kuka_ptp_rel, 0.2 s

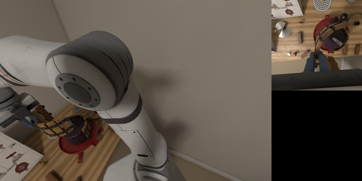R joints -50 14 93 0 73 11, 381 382 381, 0 0 -100, 63 -78 0, 10. Torso joints 508. Base. Camera -3 113 765, 65 -34 -68, -46 -89 0

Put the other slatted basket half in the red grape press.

PTP_REL {A1 -0.32, A2 1.27, A3 3.40, A4 -0.02, A5 -4.68, A6 0.34}
GRIP(0.0)
